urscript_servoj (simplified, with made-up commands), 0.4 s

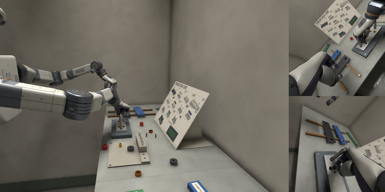R joints 75 5 -88 71 55 -50 33, 617 141 828, 5 5 -100, 74 67 7, 0, tips 8 49 121, 19 42 122, 6 45 63, -10 43 56, -22 42 51. L joints 58 63 -44 94 80 -70 -6, 589 359 946, 0 0 -100, -88 47 0, 11, tips 15 -28 124, 15 -66 125, 6 -43 74, -10 -40 66, -21 -39 59. Torso joints 622. Base. Camera 430 -903 1209, 30 93 -22, 95 -31 0
right: servoj([1.3142, 0.0854, -1.5273, 1.2439, 0.9675, -0.8721, 0.5739])
right: rq_move(255)
right: set_thumb([0.008, 0.049, 0.121])
right: set_index([0.019, 0.042, 0.122])
right: set_middle([0.006, 0.045, 0.063])
right: set_ring([-0.010, 0.043, 0.056])
right: set_little([-0.022, 0.042, 0.051])
left: servoj([1.0184, 1.1058, -0.7743, 1.6337, 1.4046, -1.2285, -0.0974])
left: rq_move(225)
left: set_thumb([0.015, -0.028, 0.124])
left: set_index([0.015, -0.066, 0.125])
left: set_middle([0.006, -0.043, 0.074])
left: set_ring([-0.010, -0.040, 0.066])
left: set_little([-0.021, -0.039, 0.059])
set_torso([0.622])
set_base([0.000, 0.000, 0.0000])

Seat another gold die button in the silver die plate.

right: servoj([1.2879, 0.0387, -1.5323, 1.1022, 1.0176, -0.8324, 0.4727])
right: set_thumb([0.015, 0.050, 0.121])
right: set_index([0.019, 0.039, 0.121])
right: set_ring([-0.011, 0.043, 0.057])
left: rq_move(226)
left: set_index([0.015, -0.065, 0.125])
set_torso([0.621])
set_base([0.000, 0.000, -0.0010])
